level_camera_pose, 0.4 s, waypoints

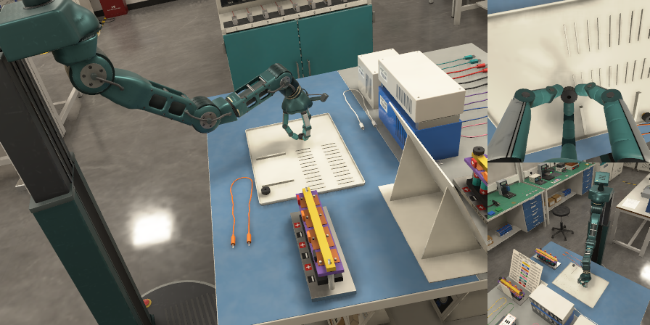R 52 828 1307, 3 99 -14, -58 -9 -81, 22, tips 0 -19 152, 18 10 152, -16 9 152. Base. Camera 880, -10 57 82, 98 18 0
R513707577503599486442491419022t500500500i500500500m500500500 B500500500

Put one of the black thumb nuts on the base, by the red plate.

R513704565517591462476467409007t500508496i490494495m511494494
